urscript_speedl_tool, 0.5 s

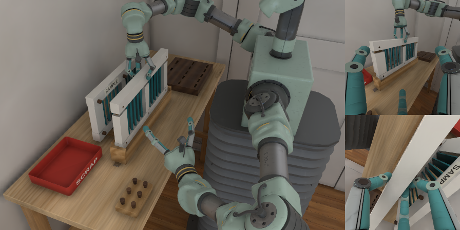R -116 627 1060, 6 100 -1, -93 6 37, 24, tips 0 -33 147, 9 10 141, -7 10 142. L -1 651 736, -31 -6 95, 83 -50 24, 142, tips 0 82 147, 71 -41 147, -71 -41 147. Base. Camera 847, 1 61 79, 100 -2 0

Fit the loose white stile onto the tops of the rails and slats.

speedl(in_tool([-0.001, 0.002, 0.021, 0.00, 0.00, 0.00]), a=5) # right
rq_move(239) # right
set_thumb([0.000, 0.000, 0.000]) # right
set_index([0.002, -0.002, 0.000]) # right
set_middle([-0.002, 0.001, 0.002]) # right
speedl(in_tool([0.000, 0.000, 0.000, 0.00, 0.00, 0.00]), a=5) # left
rq_move(0) # left
set_thumb([0.000, 0.000, 0.000]) # left
set_index([0.000, 0.000, 0.000]) # left
set_middle([0.000, 0.000, 0.000]) # left
set_base([0.000, 0.000, 0.000])
